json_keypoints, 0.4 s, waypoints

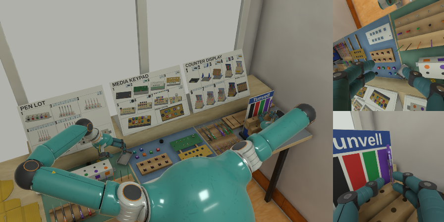R 387 -707 166, 77 -63 -3, -63 -77 -7, 14, tips 0 -16 145, 12 15 147, -12 15 146. L 421 160 235, 1 -50 -86, 34 82 -47, 50, tips 0 34 145, 12 -33 147, -12 -32 146. Base. Camera -542 394 1259, 69 -35 -63, -45 -89 0
{"right": {"points": [294.4, -631.0, 169.8, 397.7, -694.2, 167.3, 376.5, -720.0, 165.0], "thumb": [0.0, -15.9, 145.4], "index": [11.5, 14.8, 146.7], "middle": [-11.5, 14.7, 146.4]}, "left": {"points": [420.3, 220.4, 338.7, 433.0, 188.5, 218.6, 409.6, 131.7, 251.4], "thumb": [0.0, 34.0, 145.2], "index": [11.5, -32.9, 146.6], "middle": [-11.5, -32.5, 146.2]}, "base": [0.0, 0.0, 0.000]}

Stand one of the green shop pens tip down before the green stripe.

{"right": {"points": [298.6, -583.5, 215.9, 400.3, -640.3, 182.4, 378.4, -659.1, 165.0], "thumb": [0.0, -15.5, 145.3], "index": [11.5, 14.2, 146.7], "middle": [-11.5, 14.8, 146.4]}, "left": {"points": [420.3, 220.4, 338.8, 433.1, 188.7, 218.6, 409.7, 131.7, 251.4], "thumb": [0.0, 33.7, 145.4], "index": [11.5, -32.3, 146.5], "middle": [-11.5, -32.8, 146.3]}, "base": [0.0, -0.1, 0.000]}
